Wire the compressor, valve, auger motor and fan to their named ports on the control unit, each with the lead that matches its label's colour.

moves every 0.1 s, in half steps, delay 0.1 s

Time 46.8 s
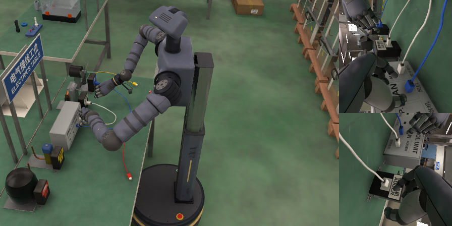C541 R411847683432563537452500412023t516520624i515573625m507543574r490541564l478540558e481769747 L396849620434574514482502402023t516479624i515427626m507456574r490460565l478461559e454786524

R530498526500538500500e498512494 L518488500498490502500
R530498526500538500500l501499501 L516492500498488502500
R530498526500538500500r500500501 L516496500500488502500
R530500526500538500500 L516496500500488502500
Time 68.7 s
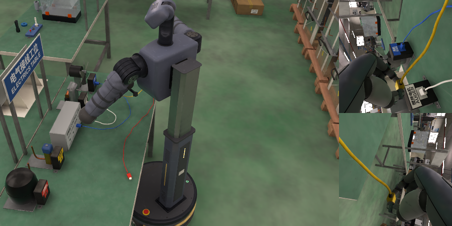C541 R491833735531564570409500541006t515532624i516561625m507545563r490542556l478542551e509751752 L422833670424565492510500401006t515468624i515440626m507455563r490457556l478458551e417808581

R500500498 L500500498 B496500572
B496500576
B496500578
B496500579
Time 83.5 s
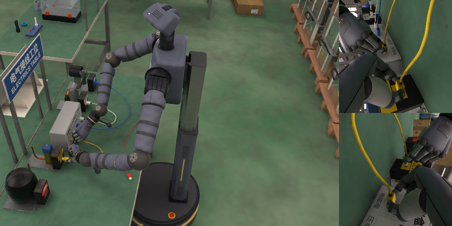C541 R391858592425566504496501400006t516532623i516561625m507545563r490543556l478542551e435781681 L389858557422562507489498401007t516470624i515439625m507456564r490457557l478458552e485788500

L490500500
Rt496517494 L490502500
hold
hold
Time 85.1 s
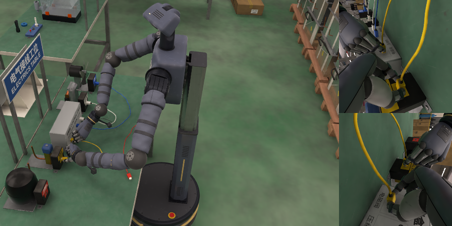C541 R391857592425566504496501400006t515532623i516561625m507545563r490543556l478542551e435781681 L387858557422562510483494402006t518468624i517440626m507455563r490457556l478458551e481788501

R476502508504486502500 L476502500496506500500
R468502508506490500500 L470502500494508502500
R462502508506492500500 L466502500494508502500
R458504508506492502500t502527489 L464504500496508502500
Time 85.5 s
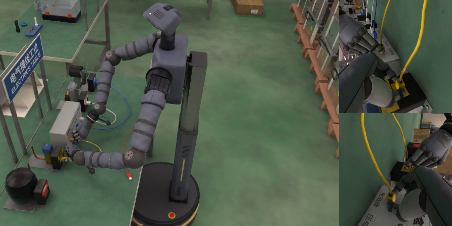C541 R390857592425566498506504400005t516533623i516561625m507545563r490543556l478542551e434778682 L386858557424563511478491403005t518468624i516440625m507455562r490457556l478458551e478788502

R462504508506492502500 L464502498496506502500t500471488
R462504508 L464502498496504502500
L464504500
hold
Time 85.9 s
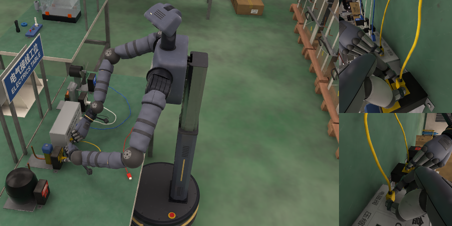C541 R389857592425566496511507401004t520534623i516562625m507545563r490543556l478542551e433776682 L385858557424564513473488404004t520467623i516439625m507455562r490457556l478458551e477788502

hold
R472506506498508502500t499514496i502485495 L472504500504492502500t499485495i503516494
R480506504492514502500t499500500i500499500 L480504500508486502500t499500500i500501500
R488504502490518502500t500499500i500501500 L488504500510482500500t500502500i499499500
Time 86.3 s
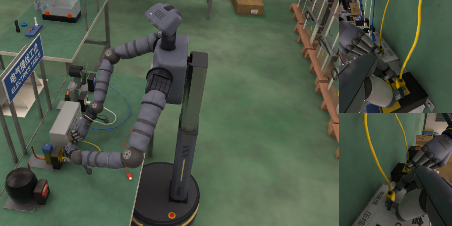C541 R389857592425566497510506401005t520534623i517562625m507545563r490543556l478542551e433777682 L385857557424564513475489404005t520467623i516439625m507455562r490457556l478458551e477788502

R496504500490518502500t500498500i500502500 L496504502510482500500t500503500i499498500
R506504500492514500500t500496500i500502500 L506502502508488498500t500503500i500497500
R512498498t499491501i500507500m500499503r500499502l500499501 L510496498504492500500t499507500i500491500m500500502r500501502l500500501
R516480496498502500500t497490501i499509500m500499506r500497503l501497503 L516480498502496500500t497510501i500490500m500503504r500501504l500500503
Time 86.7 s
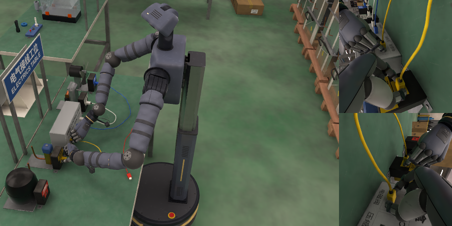C541 R388858593425566502497499400011t520530623i516566626m507545563r490543556l478542551e436783684 L384858557423564508486496401011t520471624i516435626m507455563r490457556l478458551e480788501

R520462498t496492501i499507500m500500506r500498506l501498505e486476508 L522462498502498500500t496507501i499493500m500502507l501501503
R530456514500504500500i499502500m500500506r500499504l500499503e486472522 L532458496500488500500m500501507r500501506l501502505
R542462532500508500500m500500505l500500502e492478534 L542464498500478500500t498501500m500500506r500501505l501501503
R540476536500510500500t499499500m500500504r500500502l500501503e502494534 L538478500500480500500m500499504r500501505l500500503
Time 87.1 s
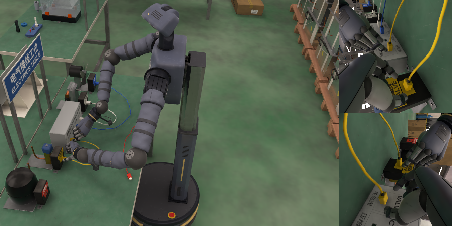C541 R393851593424566502496499400023t516521624i515574625m507544570r490540561l479539555e434779686 L389852556423564504491496400022t517479625i515427626m507457569r490459561l478460555e483781496

R530492536500510502500e506506528 L526490506500484502500t499500500r500500502l500500502
R524500532500508500500r500500502l500500502e508510524 L518498504502486502500m500499502r500500501
R522502530502508500500m500500501r500500502l500500501e508508524 L518500498502486500500e482466494
R526502534502510500500r500500502e510510524 L524504498500484498500l501500501e484470496
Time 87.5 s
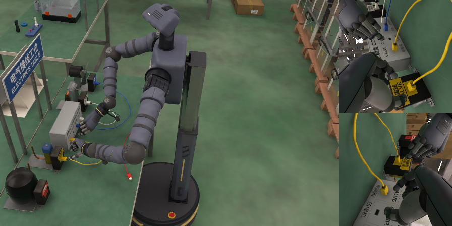C541 R401848601425565507489498401023t516520624i515573625m507544573r490540563l478540558e435779693 L396848556422563494505497400023t515480624i515427626m507456574r490459565l478460558e480769491

R542502550500514500500r500500502l501500501e516514536 L532500496500476500500e492480496
R556500568500518500500e522518548 L546502498500468500500
R562500576500518500500e528520552 L550502496500464500500l500501501
R562502578500520500500e532522550 L552502496500462500500
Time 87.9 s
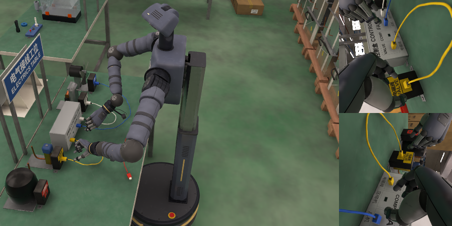C541 R409848612426565515479499402023t516520624i515573625m507544574r490540566l479540559e439782701 L403848555425563481523498403023t515480624i515427626m507456574r490460566l479460559e479764490

R560502576502520500500e534522548 L550502496500462500500
R560502576502520500500e536522544 L548502496500462500500
R562502576502520500500e536520544 L546502496500462500500
R562502576502520502500e540520542 L546502496500462500500
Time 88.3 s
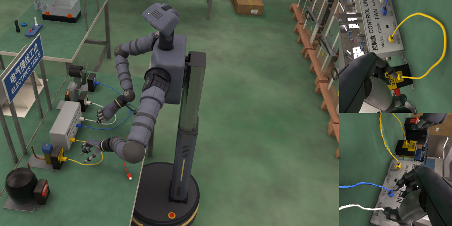C541 R423849629429565526465499406023t516520624i515573625m507544574r490540566l479540559e446787712 L414849553434563461550498413023t515480624i515427626m507456574r490460566l479461560e480767491

R560502576500520502500e542516542 L546502496498462502500
R560502576500520500500e544514542 L546502496498462502500
R560502576502522500500e560522550 L546502496500462500500
R560502576502522500500e578524556 L546502494500462500500
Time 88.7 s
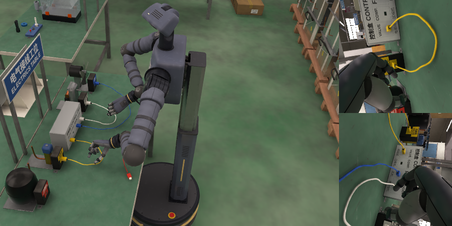C541 R438849649434565538450499414023t516520624i515573625m507544574r490540566l479540559e459791725 L426849551449563441575498433023t515480624i515427626m507456574r490460566l479461560e481777495

R560502576502520500500e590518560 L546502494500462500500
R562504578502520500500e584508556 L546504494500462502500
R562506578500520500500e586502552 L544504496500464502500
R560506576500520500500e582494550 L544504494500464500500
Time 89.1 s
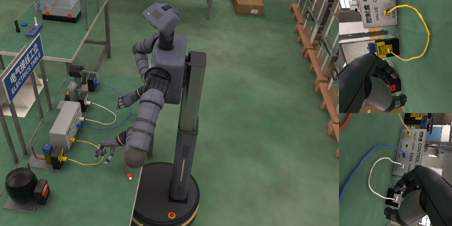C541 R451849664440565547438500422023t516520624i515573625m507544574r490540566l479540559e473793735 L436850549465564431589499454023t515480624i515427626m507456574r490460566l479461560e481784498

R558506576502520502500e582486546 L544506494500462500500
R558508576502520502500e572478540 L544508494500462500500
R560512576500520500500e568474536 L544508494500462500500
R560512576500520500500e566470534 L544510494500462500500e540542526
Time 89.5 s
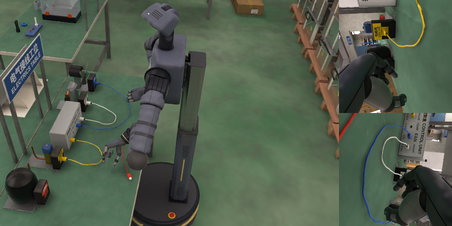C541 R464850681448565556427500432023t516520624i515573625m507544574r490540566l479540559e491790745 L446851548485564425598500480023t515480624i515427626m507456574r490460566l479461560e484793503

R560512576502520500500 L544512494500462500500e580548530
R560512576502518500500 L546512492500464500500e608548537
R560514576502520500500e542468522 L546512490498464500500e614542545
R560514576500520500500e546468518 L544512490498464500500e606534551
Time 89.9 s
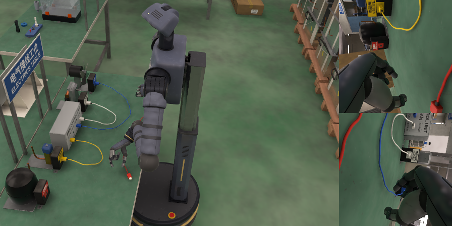C541 R479854700458564564417500444023t516520624i515573625m507544574r490540566l479540559e506782753 L458854546510564424599499513023t515480624i515427626m507456574r490460566l479461560e505804513

R558514574500518500500 L542512490500464502500e594526554
R550512568502518500500 L540512492500466502500e578520552
R538508552502514500500 L530510494500474500500e554512540
R526506534500510500500 L520508496500484500500e534506528
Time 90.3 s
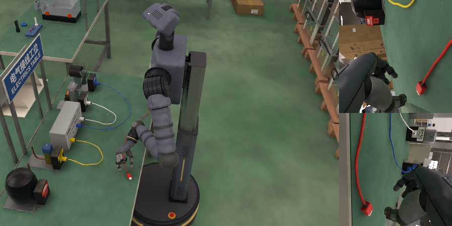C541 R491856714466564568411500455023t516520624i515573625m507544574r490540566l479540559e511777755 L467856544527565429593500536023t515480624i515427626m507456574r490460566l479461560e520808521

R514504516 L510504496500492500500e518504514
hold
hold
hold
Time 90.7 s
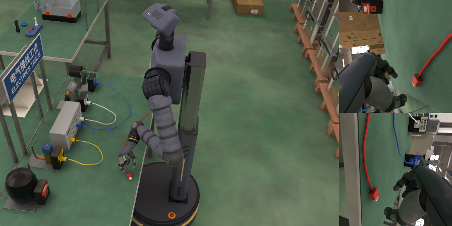C541 R494857719469564570409500459023t516520624i515573625m507544574r490540566l479540559e512775756 L470857544533565431590500543023t515480624i515427626m507456574r490460566l479461560e525809525

hold
hold
L502500500
L502498500
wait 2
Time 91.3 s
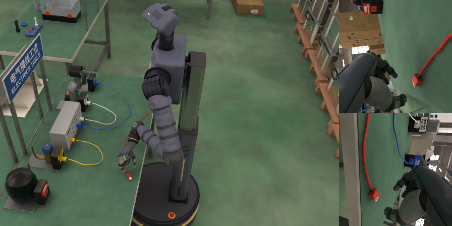C541 R494857719469564570409500459023t516520624i515573625m507544574r490540566l479540559e512775756 L471857544533565431590500543023t515480624i515427626m507456574r490460566l479461560e525809525

hold
R498514502t500502500i500497500 L500514500500502500500t500497499i501504499e512500510
R498528502t500511498i501489498m500500498r500500499l500500499 L500530500500506500500t500491498i501510498m500500498r500500499l500500498e524502520
R498536502t500503500i500497500m499500500r500500501l500499500 L500538500500506500500t500497500i500503500m499500500r500500501l500500499e528504526
R498536502t500511498i501490498m500500498r500500499l500500499 L500538500t501492499i501508499m500500498r500500499l500499499e526504528
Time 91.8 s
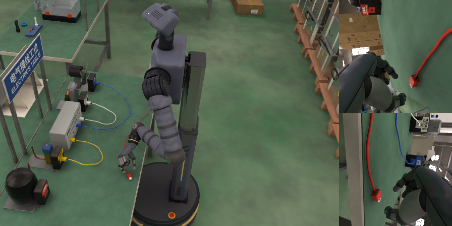C541 R494860719468564570409500459018t516524624i516569625m507544574r490540566l479540559e511777755 L471860544532564431591500541017t515476624i516431625m507456574r490460565l479461559e527809527

R498532502t499497501i499504501m500500501r500500501l500500501 L500532500500502500500t500501500i500500501m500500501r500500501l501500501e520504526
R500524500 L500524500t499503501i499497501e514504518
R500514500 L500514500t499505501l500500501
hold
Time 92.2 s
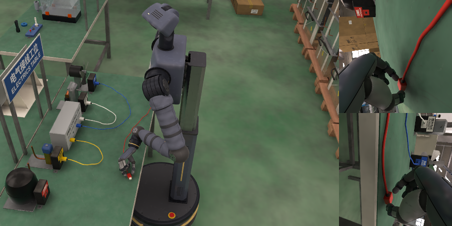C541 R494867720468564570409500459015t515526624i515568625m506544574r490540566l479539560e511782753 L470867544531564430592500540014t515474624i516433625m507456574r490460566l479461559e532810532

hold
hold
R502502498t500509500i500491500 L498502500t500491500i501510499e506500508
R502504496t501512500i501487500 L498504502t500488500i501513500e510502516
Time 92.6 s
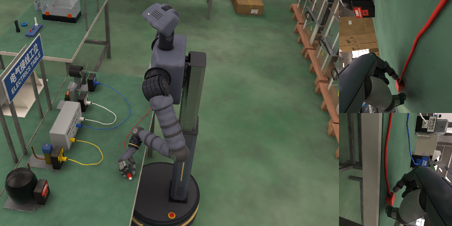C541 R494868720469564570409500459017t514524624i515570626m506544574r490540566l479539560e510782753 L470868544531564430592500540017t515476624i515431626m506456574r490460566l478461560e532811533

Rt501507500i501492500 Lt500488500i500507500e512502516
Rt501505499i501495498m500500499r500500499l500500499 Lt501500500
Rt501511497i501490496m500500497r500500497l500500497 Lt501495498i501508497m500500499r500500499l501500499
Rt502516494i502485494l501500497 Lt502490496i503514495m500500497r500500497l501500497e506500506
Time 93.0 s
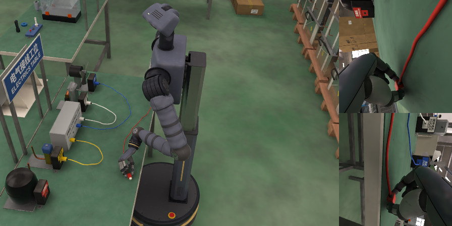C541 R494868719469564570409500459007t515531625i516562626m506544574r490540566l478539559e510783752 L470868544531564430592500540008t515470625i515438626m506456574r490460566l478461560e534811535

Rt502515495m500500497r500500497 Lt502484495i503516494
Rt502516495i503484495m500500497r500500497l501501498 Lm500500497r500500497l501500497
Rm500500497r500500497l501500498 Lt502483495i502515495m500500497r500500497
R500500500m500500497r500500497l500500498 Lm500500497r500500497l500500498
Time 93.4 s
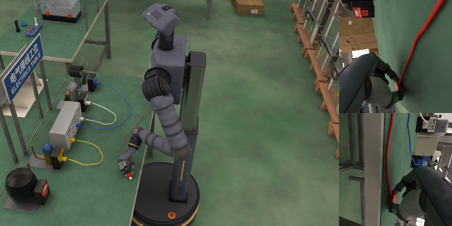C541 R494868719469564570409500459006t515532624i516561625m507544569r490540561l479540555e510783752 L470868544531564430592500540006t515469624i516440625m507456570r490460562l479461556e535811536

R500498500m500500497r500500497l500500498 L500498500m500500497r500500497l500500498
R500482500500498500500 L502478500500506500500e516490500
R500462498500494500500m500500497r500501497l500501498 L500456500500512500500m500500497r500499497l500499498e528482496
R492446486500488500500 L486444498500522502500e518478478
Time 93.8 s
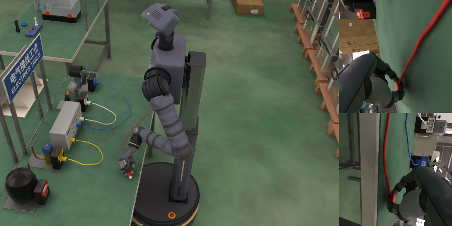C541 R494864719467564569410500457006t515532624i516561626m507544566r491540558l479540553e511780754 L470864544528564429593499536006t515469624i516440626m507456567r491460559l479460554e538809536

R478440472500484500500 L470444496500532502500i503516494m500500497l500499498
R460458450500482500500m500501498r499501499l500501499 L452462492500536500500m500500497r499499498
R448480432502480500500 L436482490500536500500
R442492426500480500500 L428490490500536500500
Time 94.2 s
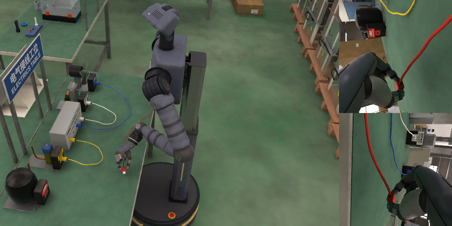C541 R487855711460564565415500447006t515532624i516561626m507545563r490541557l478541552e510775756 L462855543511565424599500514006t515469624i517440626m507456564r490459557l479459552e537805528

R442494426500482500500r500502499 L428492490500538500500t502484495i501516494m500499499r500498499l500499499
R444494426500482500500e468536480 L428494488500538500500e452478442
R444494424500480500500e464536478 L428496488500538500500e450472442
R442494426500480500500e464534478 L430494486500538500500e452466442
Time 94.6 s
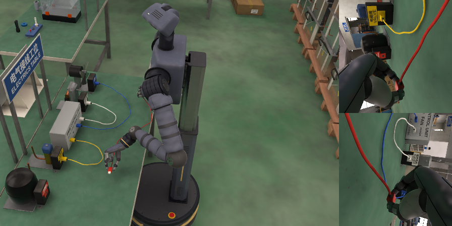C541 R474854694451564559423501436006t515532624i516561626m507545563r490543556l478542551e505783752 L445854541489564424599500486007t515469624i516440625m507455562r490457556l478458551e528802517

R442494426498482500500e462532476 L434494484500538500500e454460442
R442494426498482500500e460532472 L438494482502536502500
R442494426500480500500e458530470 L440494478502536502500
R444496426500480500500e454528468 L444494474500538500500
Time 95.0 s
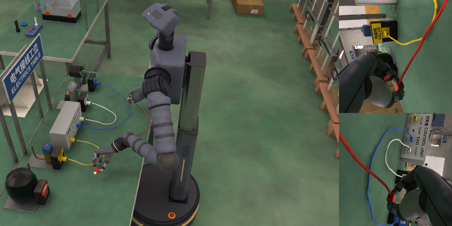C541 R460852675442564550435501424006t515532624i516561626m507545563r490543556l478542551e494792745 L428852537466564431590500456007t515469624i516440625m507455562r490457556l478458551e515791502

R442496426498480500500e452526466 L448494472500538500500
R442494426498480500500t503516495e450522466 L452494470502538500500
R442492428500482500500e448518462 L456494468502538500500
R444494428500482500500e448516460 L458494464500536500500
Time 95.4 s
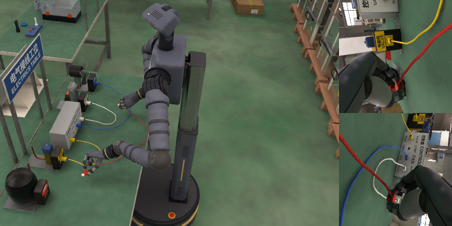C541 R448852661436564542445500416006t515532624i516561626m507545563r490543556l478542551e486796739 L417851531450564442575500434007t515469624i516440625m507455562r490457556l478458551e508780494

R442494426498480500500e446512460 L462494462500536500500
R442494426498480500500e446508458 L464494460502538502500
R442494428500482500500e446504456 L466494460502538502500
R444494430500482500500e446500456 L470496460500538500500
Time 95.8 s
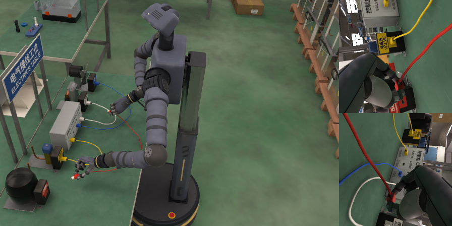C541 R435850644431564533457500410006t515532624i516561626m507545563r490543556l478542551e474799730 L408850524435564459554501416007t515469624i516440625m507455562r490457556l478458551e503768489

R446494430500482500500e448496458 L476498454498536498500e568582542
R446494428498480500500e448494456 L480498448498536498500e550592552
R444494428498480500500e448490454 L478494452500538500500e508572540
R440494428500480500500 L472494456502538500500
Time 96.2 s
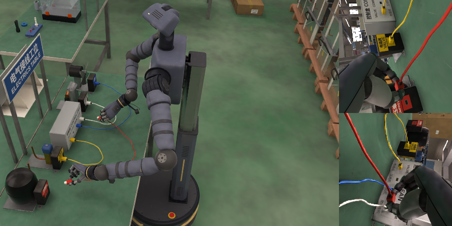C541 R421849626426564521472500404006t515532624i516561626m507545563r490543556l478542551e459798717 L402849512426564480526499403007t515469624i516440625m507455562r490457556l478458551e513785498

R440494428500482498500 L470496454502538500500
R444494430498482498500 L472496454500536500500
R450494436498482500500e458480454 L476494458500534500500
R462494450500486500500 L482494468500528500500
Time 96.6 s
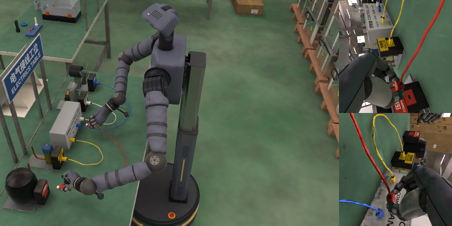C541 R408848610424564511486500401006t515532624i516561626m507545563r490543556l478542551e449795706 L395848503423564501499500400007t515469624i516440625m507455562r490457556l478458551e500788498

R474498466500490500500 L488496478500518500500
R486498484 L494498488500510498500
L500498498
hold
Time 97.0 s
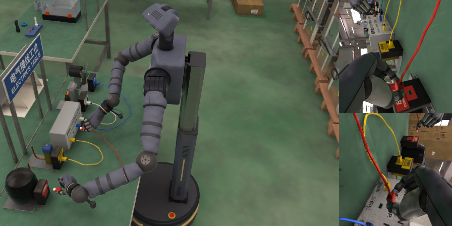C541 R404848605424564508490501401006t515532624i516561626m507545563r490543556l478542551e447793702 L394848500424564509489501401007t515469624i516440625m507455562r490457556l478458551e494788499

L502500500498498500500
L500500500
L500500500500500500500
hold
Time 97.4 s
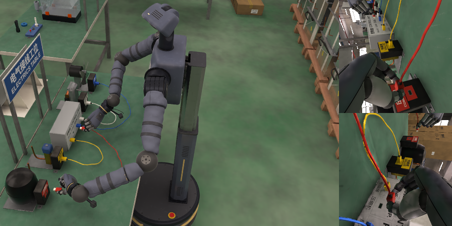C541 R404847605424564508490500400006t515532624i516561626m507545563r490543556l478542551e447793703 L394848500424564508490500400007t515469624i516440625m507455562r490457556l478458551e494788498

hold
R490516502498500500500 L490514504
R478530502496500500500 L478530506498500498500
R470540504494500498500 L468540508498502496500
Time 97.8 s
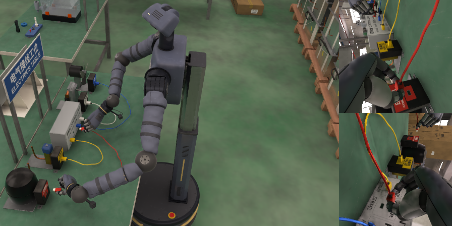C541 R403850606424564507490500401006t515532624i516561626m507545563r490543556l478542551e447794703 L393850501424564508490500401007t515469624i516440625m507455562r490457556l478458551e493789499

R466542504494498498500 L464542506498502496500
R468530506 L468530504
R474512506 L476514502
R486502504 L488504500
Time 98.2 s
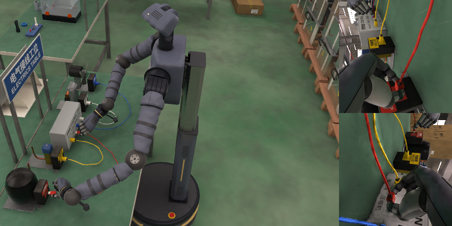C541 R396857606424565505491497400006t515532624i516561626m507545563r490543556l478542551e449796701 L385857502425566508489499401007t515469624i516440625m507455562r490457556l478458551e482793504

L496500500500500498500
hold
hold
R496500500500502500500 L498500500502500500500
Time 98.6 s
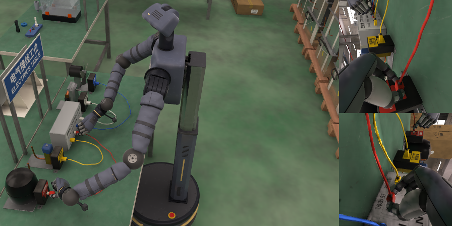C541 R395857607424565505491497400006t515532624i516561626m507545563r490543556l478542551e449796701 L384858502426567508489499401007t515469624i516440625m507455562r490457556l478458551e479793505

R494500500 L496500500504498500500
R492502498 L492500502
R490502498 L490500504500500500500
R488500500500498500500 L490500504498502500500
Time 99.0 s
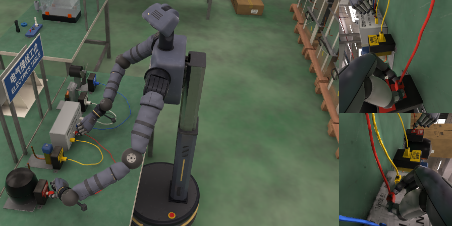C541 R393858606424565505490497401006t515532624i516561626m507545563r490543556l478542551e448796701 L383858502426567509489501401007t515469624i516440625m507455562r490457556l478458551e477794506

R486498504502496500500e486482500 L488500500498504500500
R482498506504494500500t502517495i501486495 L484500500496508500500
R480502504504492500500 L480500500494508500500
R480502504 Lt500484495
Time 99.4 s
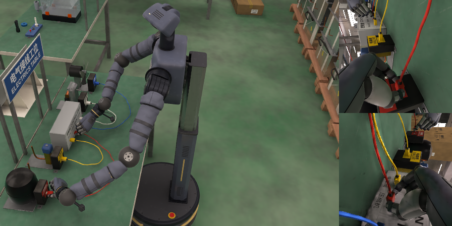C541 R392857606424565503494498400006t517532624i516561625m507545563r490543556l478542551e446793700 L382858502426567510485499401006t516469624i516440625m507455562r490457556l478458551e473793507

R482502506502500500500
L488500500500500502500
Rt499515495
R484502504
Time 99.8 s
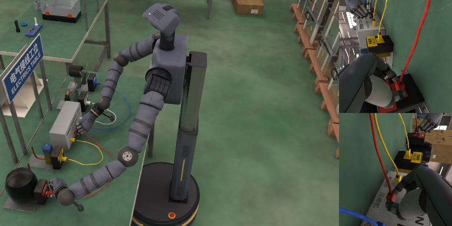C541 R392857606425566503496499400006t518533624i515562625m507545563r490543556l478542551e445792700 L381858502426567511484498401006t516469624i516440625m507455562r490457556l478458551e472793507

R484502504500500502500t499519493i503481493 Lt499481493i503519493m500500501
R482504506502494502500t500528488i505472487 L486502502500500502500t500471488i505528487l500500501
R480504508502490502500t501529487i506471486 L484502502498502504500t501470487i506529486
R474504508504490502500i505470486 L478502502496504504500i506530486
